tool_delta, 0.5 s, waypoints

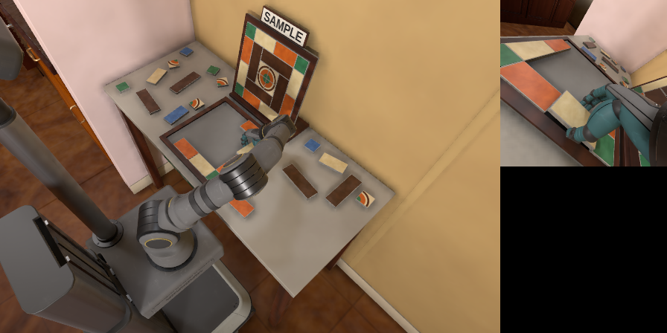R 8 924 695, -9 99 -7, -67 -1 74, 43, tips 13 11 105, 18 67 106, 3 67 105. Base. Camera 960, 1 83 56, 100 -1 0

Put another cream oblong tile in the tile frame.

R498501508513493501485t500509499i500495500m500497500
